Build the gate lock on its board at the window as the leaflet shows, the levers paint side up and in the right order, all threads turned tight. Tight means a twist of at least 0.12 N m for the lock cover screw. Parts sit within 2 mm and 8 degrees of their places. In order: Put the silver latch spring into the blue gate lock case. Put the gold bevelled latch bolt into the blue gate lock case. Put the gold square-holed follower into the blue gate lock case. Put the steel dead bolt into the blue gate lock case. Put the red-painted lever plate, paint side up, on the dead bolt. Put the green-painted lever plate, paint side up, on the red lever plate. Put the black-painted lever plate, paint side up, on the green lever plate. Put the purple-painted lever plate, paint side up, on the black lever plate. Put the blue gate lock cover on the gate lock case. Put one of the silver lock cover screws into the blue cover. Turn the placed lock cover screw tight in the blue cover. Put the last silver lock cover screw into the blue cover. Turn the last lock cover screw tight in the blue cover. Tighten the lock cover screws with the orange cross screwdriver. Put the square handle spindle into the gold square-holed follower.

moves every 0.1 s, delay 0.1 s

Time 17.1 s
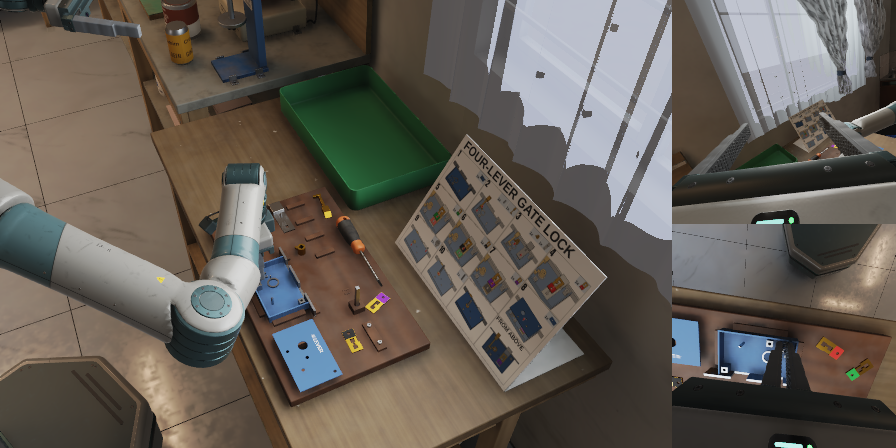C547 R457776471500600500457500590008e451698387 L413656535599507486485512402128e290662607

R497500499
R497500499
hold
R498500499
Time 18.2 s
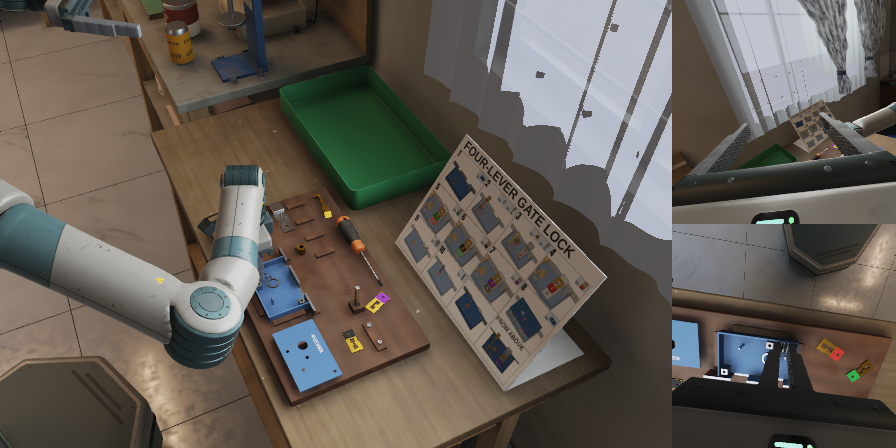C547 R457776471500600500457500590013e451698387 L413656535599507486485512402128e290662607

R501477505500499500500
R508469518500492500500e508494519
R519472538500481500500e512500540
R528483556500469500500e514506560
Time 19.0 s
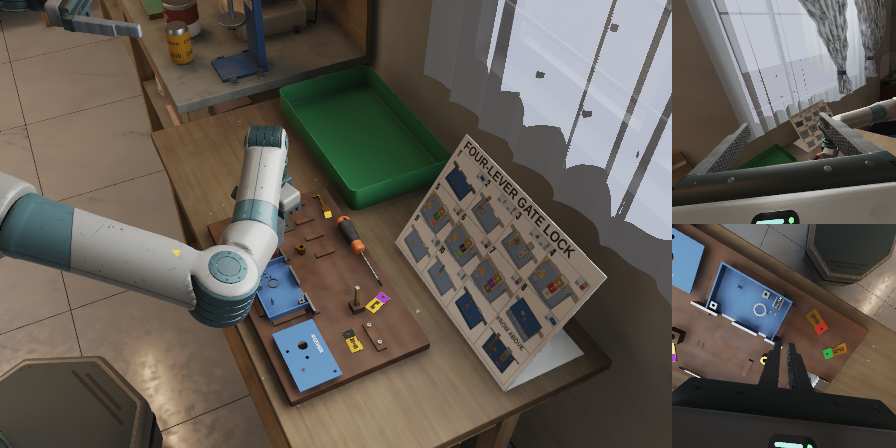C547 R469767494499600499420499560013e456699413 L413656535599508486486512402128e290662607

R532500565501446498500
R533500566501448498500
R534501568501451499500
R532500564501458498500
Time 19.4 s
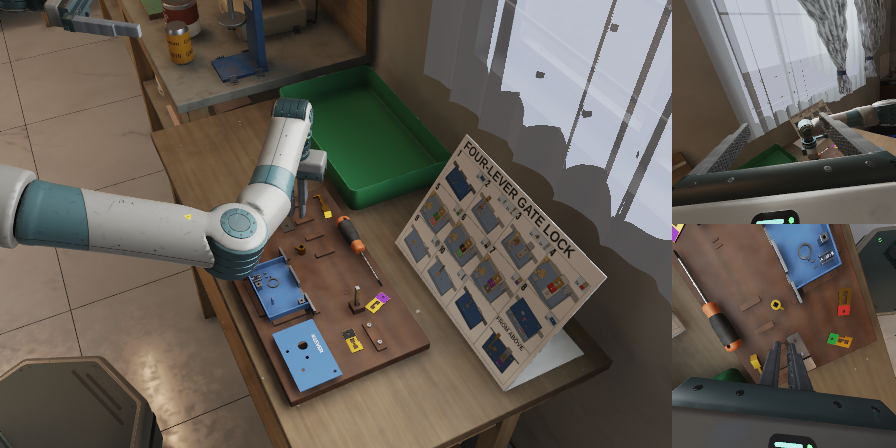C547 R480767515499600499400499505013e456698437 L413655535599507486486512402128e290662606

R528500555501467498500
R520499539501478498500
hold
R505499508
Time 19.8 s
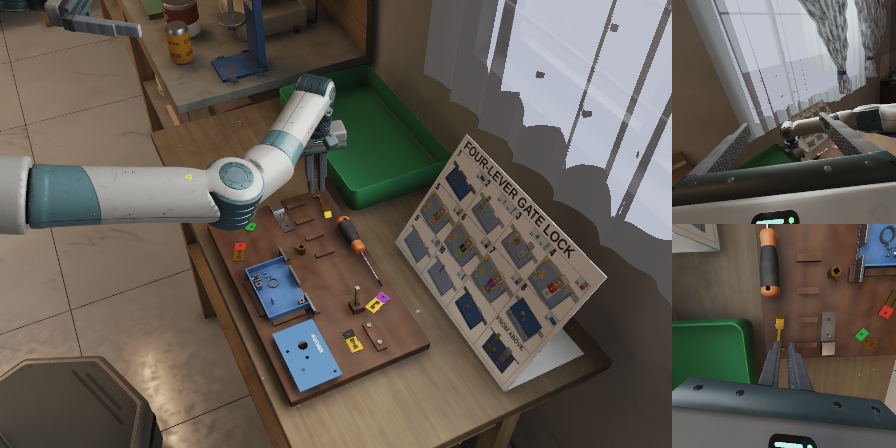C547 R488768533499600499405499470013e452695457 L413656536599507486486512402128e290662606

hold
hold
hold
hold
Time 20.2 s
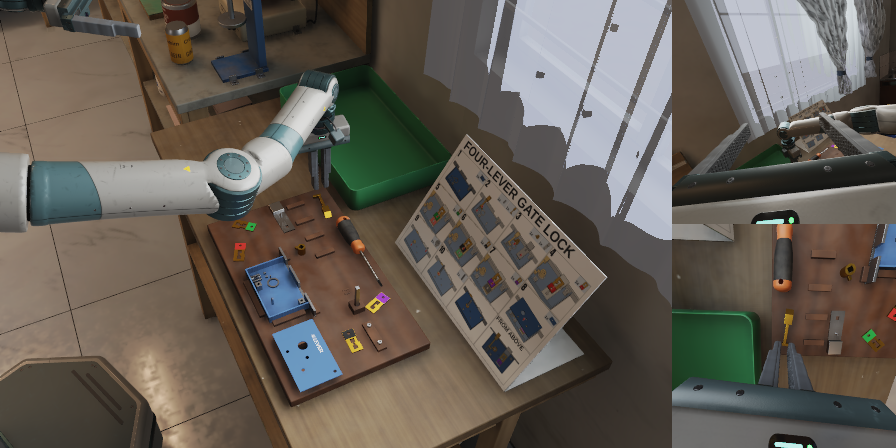C547 R489768534500600500405500468013e452695457 L413655535599507486485512402128e290662606

hold
R501506490500500500509
R503513482
R504522480
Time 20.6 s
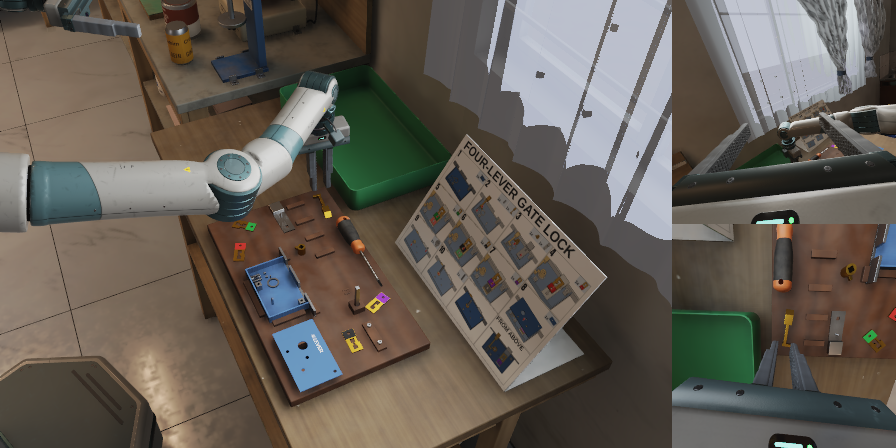C547 R490770532500600500405500468022e452696455 L413656535599507486485512402128e290662606

R503524486
R501519492e497507500
R500511497500501499500e498503503
R499503499
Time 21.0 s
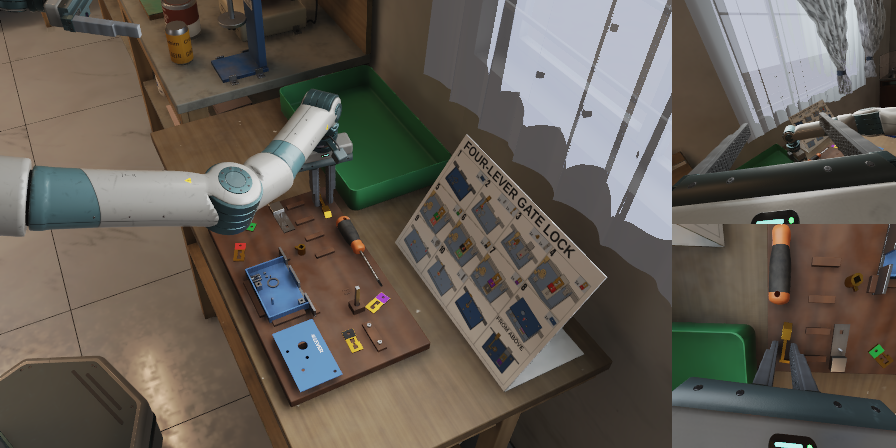C547 R491776528500600500405500468022e452699453 L413655535599507486485512402128e290662606

hold
R499499499500500500500
hold
hold
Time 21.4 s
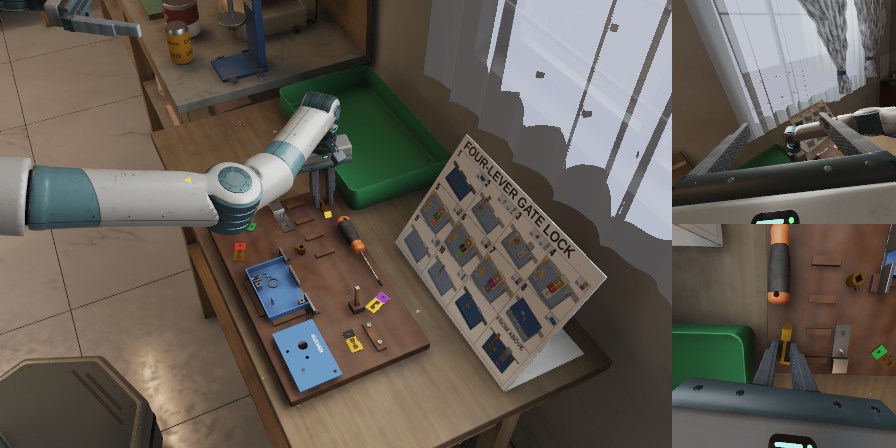C547 R491777528500600500405500468022e452699452 L413655535599507486485512402128e290662606

hold
R498498500500500500478
hold
hold
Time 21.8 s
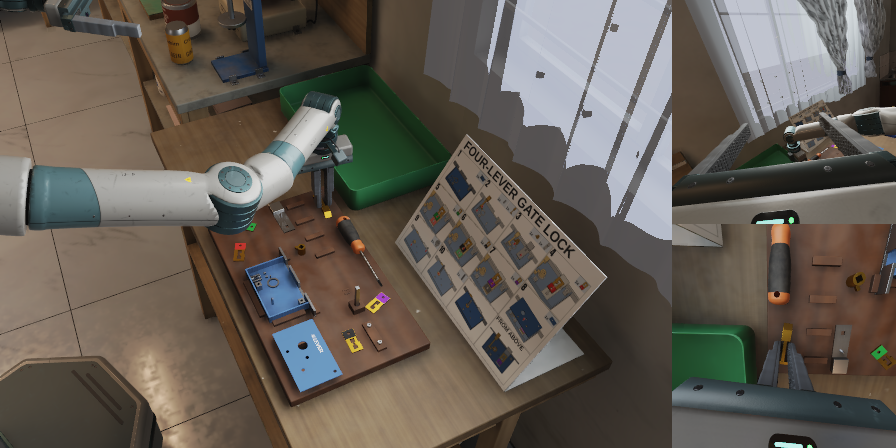C547 R491777528500600500405500468006e452699453 L413655535599507486485512402128e290662606

hold
R497494495500499500500
R493486487500497500500
R487480474500488500500
R480479460500474500500
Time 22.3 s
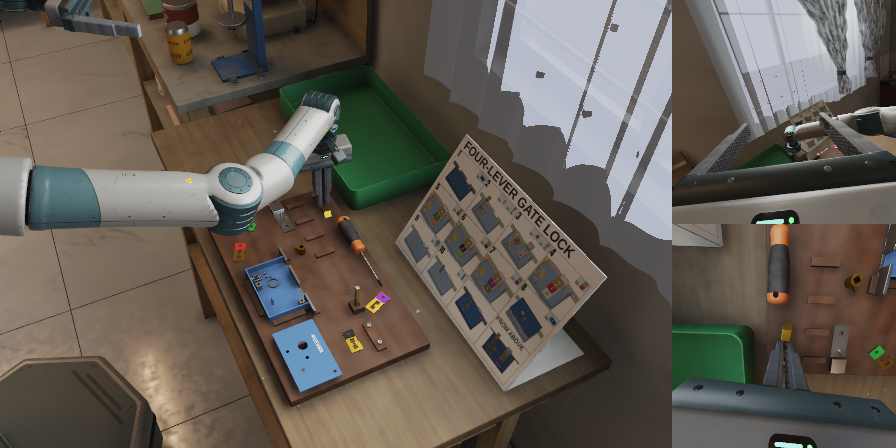C547 R490775526500600500406500466005e454698448 L413656535599507486485512402128e290662606

R476482450500459500500
R474486446500449500500
R474490446499444501500e508488442
R474492448499441501500
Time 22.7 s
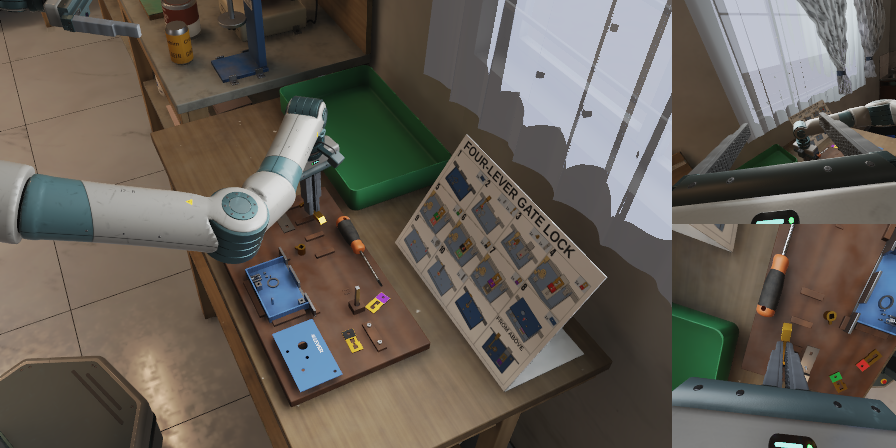C547 R484770513502600500424501436005e457697432 L413655535599507486485512402128e290662607

R475494449499440501500
R474495450499440501500
R474497448500441500500
R473498445500443500500
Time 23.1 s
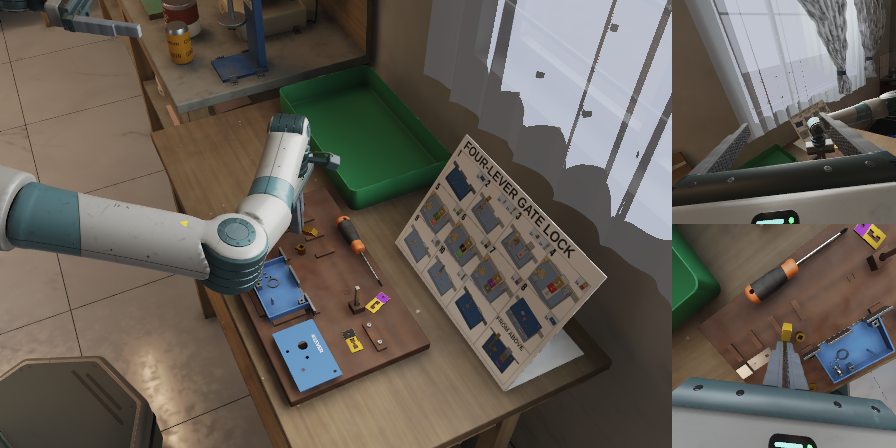C547 R476768497501600500479500402005e458693414 L413656535599507486485512402128e290662607

R474502447500452500500
R476506454499465501500
R482509466499479501500
R489508481
